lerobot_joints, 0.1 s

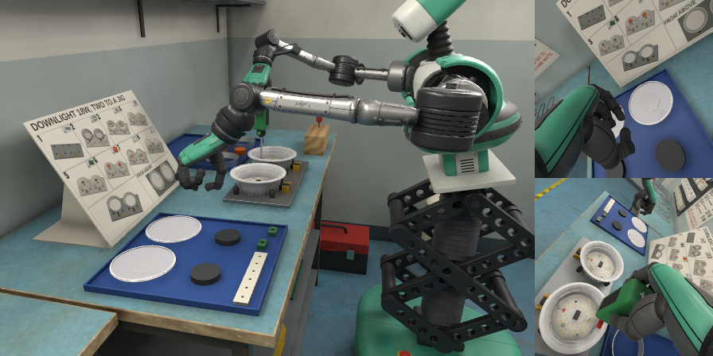R joints 102 25 -68 75 104 -81 -34, 574 -4 980, -2 0 -100, 9 100 -1, 35, tips 17 24 124, 19 74 126, 3 74 126, -13 64 121, -27 68 109. L joints 135 82 -119 94 80 -58 25, 575 477 904, -1 0 -100, -98 -18 1, 4, tips 17 -33 106, 18 -61 108, 7 -43 74, -10 -40 66, -21 -39 60. Torso joints 158. Base. Camera 263 1178 1229, 22 -91 -36, -97 -24 0
{"right_j1.pos": 101.5, "right_j2.pos": 24.8, "right_j3.pos": -67.6, "right_j4.pos": 74.6, "right_j5.pos": 104.1, "right_j6.pos": -80.6, "right_j7.pos": -34.2, "right_grip.pos": 37, "right_thumb_x.pos": 16.7, "right_thumb_y.pos": 23.7, "right_thumb_z.pos": 123.7, "right_index_x.pos": 18.7, "right_index_y.pos": 73.9, "right_index_z.pos": 125.5, "right_middle_x.pos": 3.2, "right_middle_y.pos": 73.8, "right_middle_z.pos": 125.5, "right_ring_x.pos": -13.0, "right_ring_y.pos": 63.8, "right_ring_z.pos": 120.8, "right_little_x.pos": -27.4, "right_little_y.pos": 67.6, "right_little_z.pos": 109.3, "left_j1.pos": 134.8, "left_j2.pos": 81.9, "left_j3.pos": -118.9, "left_j4.pos": 93.8, "left_j5.pos": 79.5, "left_j6.pos": -57.6, "left_j7.pos": 25.3, "left_grip.pos": 4, "left_thumb_x.pos": 17.4, "left_thumb_y.pos": -32.9, "left_thumb_z.pos": 106.4, "left_index_x.pos": 17.9, "left_index_y.pos": -61.1, "left_index_z.pos": 108.2, "left_middle_x.pos": 6.6, "left_middle_y.pos": -43.1, "left_middle_z.pos": 73.9, "left_ring_x.pos": -9.7, "left_ring_y.pos": -40.3, "left_ring_z.pos": 65.7, "left_little_x.pos": -21.1, "left_little_y.pos": -38.7, "left_little_z.pos": 59.5, "t1.pos": 158.4, "forward.pos": 0.0, "left.pos": 0.0, "turn_left.pos": 0.0}

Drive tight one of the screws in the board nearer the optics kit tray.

{"right_j1.pos": 101.9, "right_j2.pos": 24.8, "right_j3.pos": -67.5, "right_j4.pos": 74.8, "right_j5.pos": 104.1, "right_j6.pos": -80.6, "right_j7.pos": -33.4, "right_grip.pos": 21, "right_thumb_x.pos": 15.6, "right_thumb_y.pos": 66.1, "right_thumb_z.pos": 104.6, "right_index_x.pos": 20.0, "right_index_y.pos": 42.9, "right_index_z.pos": 115.4, "right_middle_x.pos": 4.2, "right_middle_y.pos": 56.9, "right_middle_z.pos": 119.8, "right_ring_x.pos": -11.8, "right_ring_y.pos": 60.1, "right_ring_z.pos": 119.5, "right_little_x.pos": -27.3, "right_little_y.pos": 67.4, "right_little_z.pos": 109.3, "left_j1.pos": 134.8, "left_j2.pos": 82.0, "left_j3.pos": -118.9, "left_j4.pos": 93.9, "left_j5.pos": 79.5, "left_j6.pos": -57.6, "left_j7.pos": 25.3, "left_grip.pos": 4, "left_thumb_x.pos": 17.4, "left_thumb_y.pos": -33.0, "left_thumb_z.pos": 106.4, "left_index_x.pos": 17.8, "left_index_y.pos": -60.8, "left_index_z.pos": 108.1, "left_middle_x.pos": 6.6, "left_middle_y.pos": -43.2, "left_middle_z.pos": 74.1, "left_ring_x.pos": -9.8, "left_ring_y.pos": -40.2, "left_ring_z.pos": 65.7, "left_little_x.pos": -20.8, "left_little_y.pos": -38.7, "left_little_z.pos": 59.6, "t1.pos": 158.6, "forward.pos": 0.0, "left.pos": 0.0, "turn_left.pos": 0.0}
